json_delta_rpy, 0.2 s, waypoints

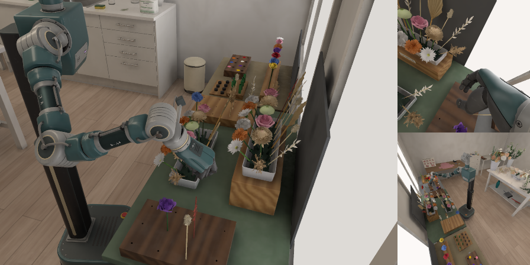R 561 -419 295, -7 31 -95, 97 -19 -13, 22, tips 15 28 124, 23 65 125, 6 66 125, -10 40 66, -21 39 59. Base. Camera 560 -1067 893, 0 81 -59, 100 2 3

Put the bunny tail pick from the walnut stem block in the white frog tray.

{"arm": {"position": {"x": -13.6, "y": -94.5, "z": -8.6}, "rotation": {"roll": -12.1, "pitch": -3.4, "yaw": 9.6}, "thumb": {"thumb_x": 0.0, "thumb_y": 0.1, "thumb_z": 0.0}, "index": {"index_x": 0.0, "index_y": 0.1, "index_z": 0.0}, "middle": {"middle_x": 0.0, "middle_y": 0.1, "middle_z": 0.0}, "ring": {"ring_x": 0.0, "ring_y": 0.0, "ring_z": -0.3}, "little": {"little_x": 0.2, "little_y": 0.0, "little_z": 0.0}}, "base": {"forward": -0.1, "left": -0.5, "turn_left": 0.0}}
